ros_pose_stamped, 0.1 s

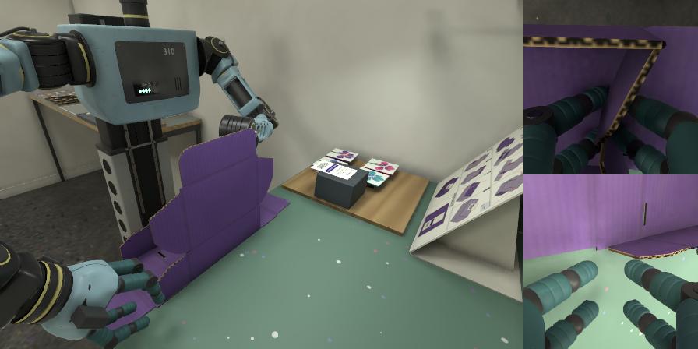R 502 -308 57, -1 63 -77, -1 77 63, 20, tips 18 -17 131, 19 18 131, -19 18 131, -19 -18 131. L 414 -17 17, 0 -6 -100, -2 100 -7, 0, tips 18 6 130, 19 -9 131, -19 -7 130, -19 8 130. Base. Camera 803 -405 416, -55 70 -45, 77 63 3
right_pose: {position: {x: 0.5020, y: -0.3084, z: 0.0573}, orientation: {x: 0.007, y: -0.942, z: -0.337, w: 0.004}}
right_gripper: {position: 0.0195}
right_thumb: {thumb_x: 0.0184, thumb_y: -0.0175, thumb_z: 0.1308}
right_index: {index_x: 0.0186, index_y: 0.0182, index_z: 0.1314}
right_middle: {middle_x: -0.0186, middle_y: 0.0182, middle_z: 0.1313}
right_ring: {ring_x: -0.0186, ring_y: -0.0181, ring_z: 0.1309}
left_pose: {position: {x: 0.4141, y: -0.0172, z: 0.0171}, orientation: {x: -0.008, y: 0.999, z: -0.033, w: 0.002}}
left_gripper: {position: 0.0000}
left_thumb: {thumb_x: 0.0182, thumb_y: 0.0063, thumb_z: 0.1299}
left_index: {index_x: 0.0186, index_y: -0.0085, index_z: 0.1309}
left_middle: {middle_x: -0.0186, middle_y: -0.0069, middle_z: 0.1301}
left_ring: {ring_x: -0.0186, ring_y: 0.0081, ring_z: 0.1300}
base: {forward: 0.0000, left: 0.0000, turn_left: 0.000}

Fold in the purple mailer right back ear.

right_pose: {position: {x: 0.5211, y: -0.2822, z: 0.0387}, orientation: {x: 0.007, y: -0.911, z: -0.411, w: 0.004}}
right_gripper: {position: 0.0196}
right_thumb: {thumb_x: 0.0185, thumb_y: -0.0173, thumb_z: 0.1304}
right_middle: {middle_x: -0.0186, middle_y: 0.0182, middle_z: 0.1314}
right_ring: {ring_x: -0.0186, ring_y: -0.0184, ring_z: 0.1310}
left_pose: {position: {x: 0.4139, y: -0.0192, z: 0.0029}, orientation: {x: -0.007, y: 0.999, z: -0.034, w: -0.001}}
left_thumb: {thumb_x: 0.0187, thumb_y: 0.0020, thumb_z: 0.1286}
left_index: {index_x: 0.0186, index_y: 0.0018, index_z: 0.1267}
left_middle: {middle_x: -0.0186, middle_y: 0.0014, middle_z: 0.1267}
left_ring: {ring_x: -0.0186, ring_y: -0.0015, ring_z: 0.1271}
base: {forward: 0.0000, left: -0.0001, turn_left: 0.000}
